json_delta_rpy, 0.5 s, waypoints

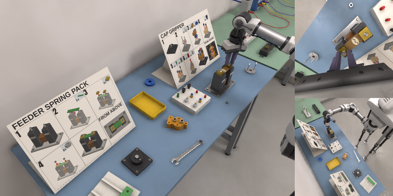R 675 -332 1019, 0 0 -100, 51 86 0, 20. Base. Camera 305 697 1736, 48 -53 -69, -74 -67 0

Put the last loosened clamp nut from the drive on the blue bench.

{"arm": {"position": {"x": -0.4, "y": 0.7, "z": 0.2}, "rotation": {"roll": -0.1, "pitch": 0.0, "yaw": -65.0}}}
